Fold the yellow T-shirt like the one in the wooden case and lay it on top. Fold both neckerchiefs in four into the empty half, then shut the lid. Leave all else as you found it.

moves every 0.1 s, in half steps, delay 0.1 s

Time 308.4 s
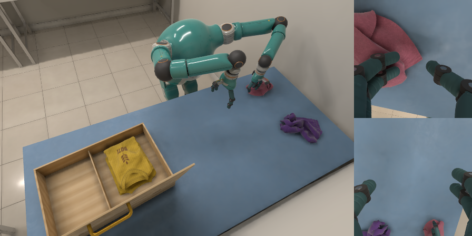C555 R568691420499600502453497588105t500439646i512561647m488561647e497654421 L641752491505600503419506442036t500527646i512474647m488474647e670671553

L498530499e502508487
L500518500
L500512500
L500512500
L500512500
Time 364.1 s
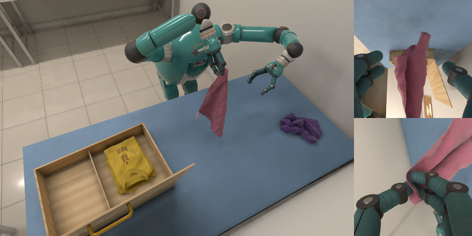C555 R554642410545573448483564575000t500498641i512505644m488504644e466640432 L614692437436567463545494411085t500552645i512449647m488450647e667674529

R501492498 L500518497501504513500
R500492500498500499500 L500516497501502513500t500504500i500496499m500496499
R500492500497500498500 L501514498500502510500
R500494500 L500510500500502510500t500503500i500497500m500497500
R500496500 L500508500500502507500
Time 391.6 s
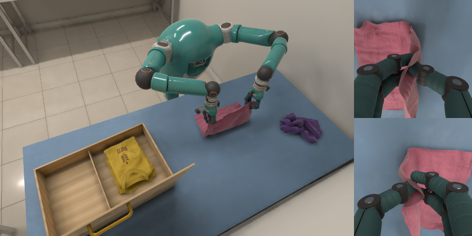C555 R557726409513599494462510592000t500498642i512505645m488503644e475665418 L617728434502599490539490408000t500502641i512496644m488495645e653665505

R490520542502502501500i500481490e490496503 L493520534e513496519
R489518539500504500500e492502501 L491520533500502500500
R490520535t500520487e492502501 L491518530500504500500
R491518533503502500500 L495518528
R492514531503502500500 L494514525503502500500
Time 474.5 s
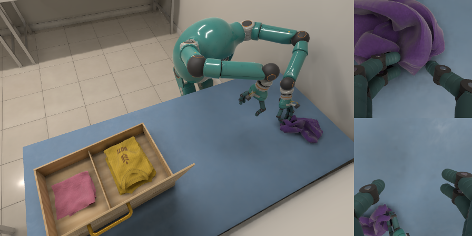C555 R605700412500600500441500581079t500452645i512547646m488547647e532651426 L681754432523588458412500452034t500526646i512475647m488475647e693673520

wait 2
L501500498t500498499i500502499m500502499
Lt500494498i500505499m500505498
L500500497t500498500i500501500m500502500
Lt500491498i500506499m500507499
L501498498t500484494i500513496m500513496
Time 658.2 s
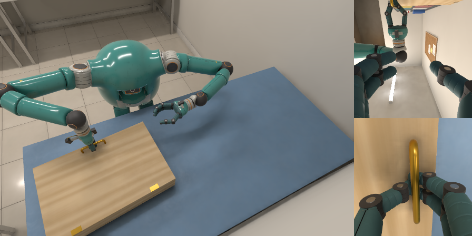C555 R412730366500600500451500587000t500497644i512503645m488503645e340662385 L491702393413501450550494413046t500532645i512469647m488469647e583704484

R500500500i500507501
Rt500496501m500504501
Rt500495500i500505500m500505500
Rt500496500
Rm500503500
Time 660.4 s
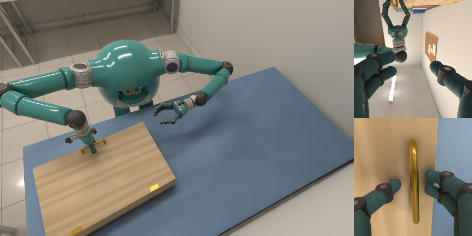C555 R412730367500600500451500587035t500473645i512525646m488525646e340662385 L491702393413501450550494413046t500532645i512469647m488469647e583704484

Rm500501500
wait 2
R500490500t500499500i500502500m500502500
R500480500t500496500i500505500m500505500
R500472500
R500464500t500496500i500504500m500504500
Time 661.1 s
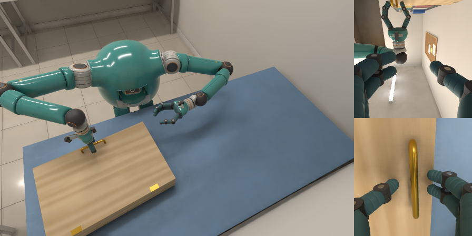C555 R412726367500600500451500587042t500470645i512529646m488529646e340661385 L491702393413501450550494413046t500532645i512469647m488469647e583704484

R501456498t500495500i500505500m500505500
R500450500
R496446509t500493500i500507500m500507500
R492446519t500496500i500504500m500504500
R488446523t500492500i500508500m500508500
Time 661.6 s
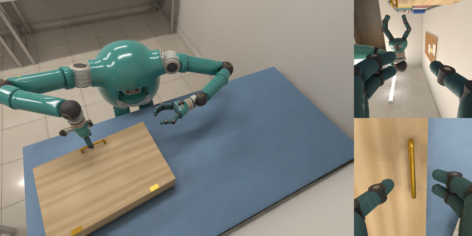C555 R411712369500600500451500587056t500463645i512536646m488536646e339658388 L491702393413501450550494413046t500532645i512469647m488469647e583704484

R488446523t500496500i500504500m500504500e489484519
R489448522t500492500i500508500m500508500e493484517
R492452521t500497500i500504500m500504500e493488513
R492458519t500494500i500507500m500507500e495490511
R492464514i500504500m500503500
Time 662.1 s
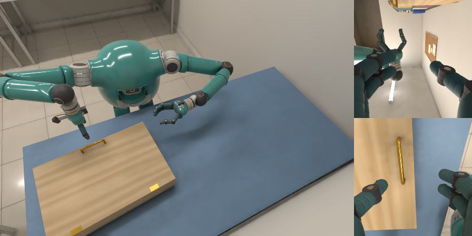C555 R408699375500600500451500587072t500455645i512544647m488544647e337655392 L491702393413501450550494413046t500532645i512469647m488469647e583704484

R493474513t500495500i500505500m500505500
R496480509m500503500
hold
R500496500
hold
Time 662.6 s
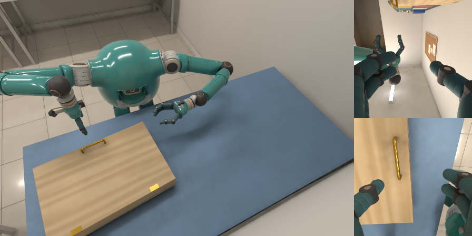C555 R407694377500600500451500587081t500450645i512549647m488549647e337654393 L491702393413501450550494413046t500532645i512469647m488469647e584704484

R500500500
hold
B493500500
B481500500
B468500500
B457500501
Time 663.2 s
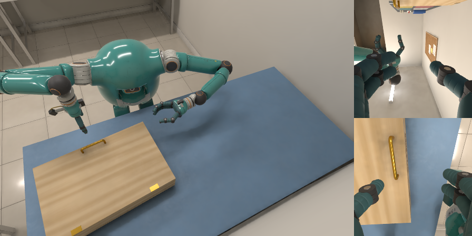C555 R405695383499600501451499587081t500450645i512549647m488549647e334654400 L489702399413502450549494413046t500532645i512469647m488469647e581704491

B448500501
B441500501
B437500500
B437500500
B441500500
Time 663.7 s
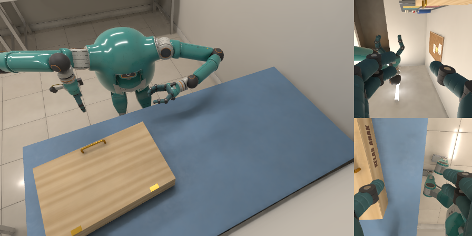C555 R395694414500600500450500587081t500450645i512549647m488549647e325654430 L479702431413501450550494413046t500532645i512469647m488469647e572704521

B447500501
B455500501
B465500500
B477500500
B490500500
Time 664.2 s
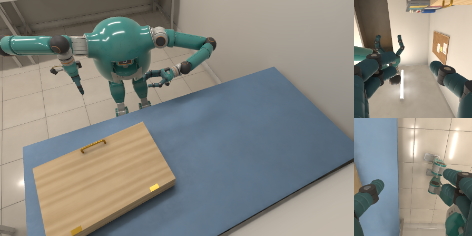C555 R388694436500600500450500587081t500450645i512549647m488549647e318654451 L472702453413501450550493414046t500532645i512469647m488469647e565704543

hold
hold
B499500500
hold
hold
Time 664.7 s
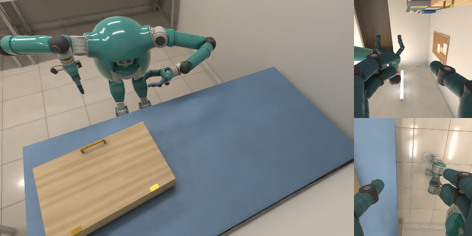C555 R388694436500600500450500587081t500450645i512549647m488549647e318654452 L472702452413501450550494414046t500532645i512469647m488469647e564704543

hold
hold
hold
hold
hold
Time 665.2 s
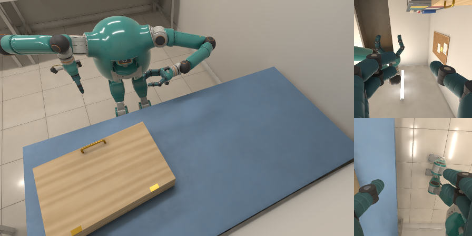C555 R388694436500600500450500587081t500450645i512549647m488549647e318654452 L472702453413501450550494414046t500532645i512469647m488469647e564704543

hold
hold
hold
hold
hold
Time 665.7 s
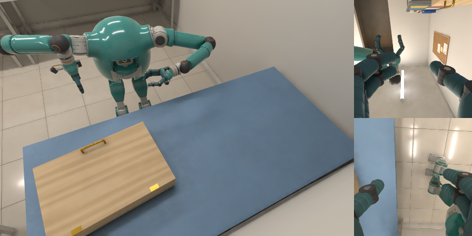C555 R388694436500600500450500587081t500450645i512549647m488549647e318654452 L472702452413501450550494414046t500532645i512469647m488469647e564704543

done
